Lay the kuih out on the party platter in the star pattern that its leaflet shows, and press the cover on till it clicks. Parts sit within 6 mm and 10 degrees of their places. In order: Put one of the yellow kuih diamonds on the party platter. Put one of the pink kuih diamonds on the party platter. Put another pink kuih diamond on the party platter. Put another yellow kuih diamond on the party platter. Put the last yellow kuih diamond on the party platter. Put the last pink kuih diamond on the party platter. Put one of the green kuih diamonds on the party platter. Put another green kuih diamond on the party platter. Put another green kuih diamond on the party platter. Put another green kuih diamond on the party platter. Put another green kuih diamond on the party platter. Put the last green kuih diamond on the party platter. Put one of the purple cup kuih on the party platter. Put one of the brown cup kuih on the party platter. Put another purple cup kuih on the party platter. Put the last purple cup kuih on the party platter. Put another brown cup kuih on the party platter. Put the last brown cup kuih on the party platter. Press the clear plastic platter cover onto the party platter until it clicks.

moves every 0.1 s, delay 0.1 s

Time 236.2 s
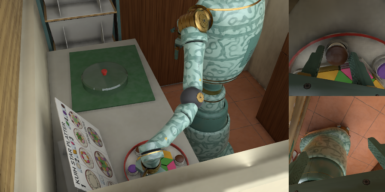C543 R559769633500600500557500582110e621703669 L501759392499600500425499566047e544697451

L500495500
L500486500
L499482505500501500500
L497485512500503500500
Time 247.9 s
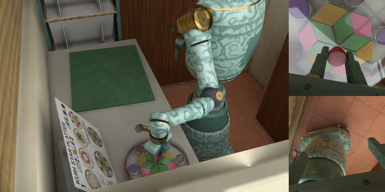C543 R559769633500600500557501582110e621703669 L509749416499600500568501573031e566705460

L502503500
L502501500
L502499500
L501498500
hold
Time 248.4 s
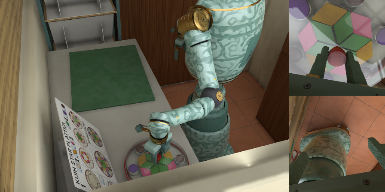C543 R559769633500600500557500582110e621703669 L509749416499600500568501573031e567705460

hold
hold
L501498500500500499521
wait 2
L500500500
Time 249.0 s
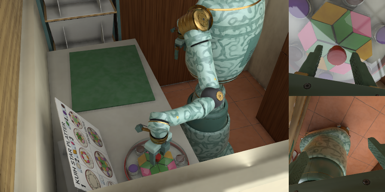C543 R559769633500600500557500582110e621703669 L510748416500600500568500573052e567705460

L500495500
L500484500e502494495
L501474501
L502468503
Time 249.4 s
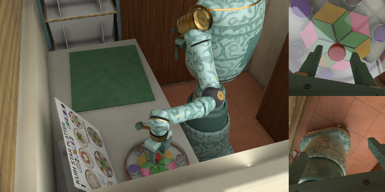C543 R559769633500600500557500582110e621703669 L510742417500600500568500573052e568702458

L504466511500500500528
L509467523
L513472532e529478497
L515476537e529479500
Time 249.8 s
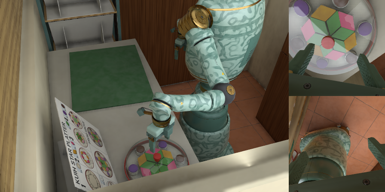C543 R559769633500600500557500582110e621703669 L513729425500600499568501573080e578692454

L513481534e525481501
L511486527e519485501
L507492517
L503497508
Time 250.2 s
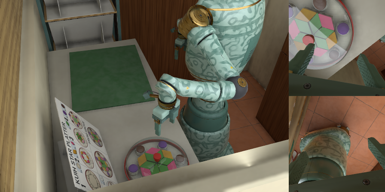C543 R559769633500600500557500582110e621703669 L518722437500600499568501573080e587685454

hold
L500500500501500500500
hold
hold
